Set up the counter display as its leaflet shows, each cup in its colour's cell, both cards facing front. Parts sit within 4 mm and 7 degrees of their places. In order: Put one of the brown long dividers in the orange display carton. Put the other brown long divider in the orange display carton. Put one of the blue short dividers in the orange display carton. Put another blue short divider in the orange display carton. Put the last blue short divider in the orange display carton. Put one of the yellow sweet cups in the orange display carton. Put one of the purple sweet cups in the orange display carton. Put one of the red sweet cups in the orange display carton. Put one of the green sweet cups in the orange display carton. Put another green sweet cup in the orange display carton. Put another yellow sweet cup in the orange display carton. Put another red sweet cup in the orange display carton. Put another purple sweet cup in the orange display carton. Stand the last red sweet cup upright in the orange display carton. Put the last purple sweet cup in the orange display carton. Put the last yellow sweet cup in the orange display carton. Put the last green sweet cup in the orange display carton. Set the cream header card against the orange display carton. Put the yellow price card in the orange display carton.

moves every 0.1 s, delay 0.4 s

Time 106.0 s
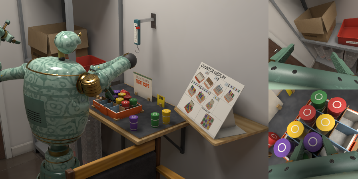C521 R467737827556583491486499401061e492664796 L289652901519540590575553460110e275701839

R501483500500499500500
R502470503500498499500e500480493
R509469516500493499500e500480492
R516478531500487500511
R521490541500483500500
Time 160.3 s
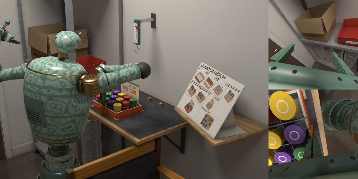C521 R451737806500600500420500440002e512670771 L289652901519540590575553460110e275701839

R498482501
R495467504
R485460512
R474459520
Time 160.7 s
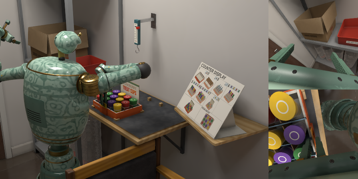C521 R451737806500600500420500440015e512670771 L289652901519540590575553460110e275701839

R468460525
R467460526500500500540
R468462525500500500540
R471466522500500500527
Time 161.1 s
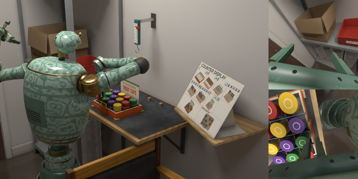C521 R445722811500600500420500440015e507661776 L289652900519540590575553461110e275701839

R482479513
hold
R500500500
hold
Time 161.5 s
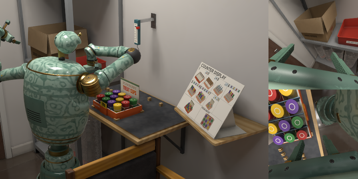C521 R432706821501600499420500440060e494651788 L289652901519540590575553461110e275701839

hold
hold
hold
hold
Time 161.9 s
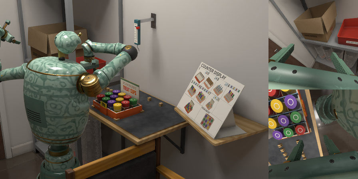C521 R430704822500600500420500440060e493650789 L289652901519540590575553460110e275701839

hold
hold
hold
hold
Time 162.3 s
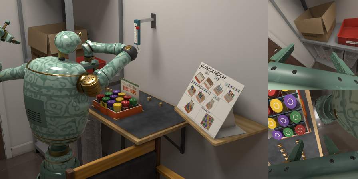C521 R430704822500600500420500440060e493650789 L289652901519540590575553460110e275701839

hold
hold
hold
hold
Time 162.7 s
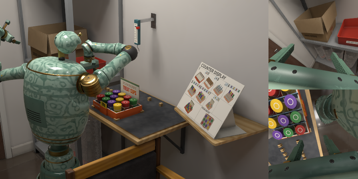C521 R430704822500600500420500440060e493650789 L289652901519540590575553460110e275701839

done
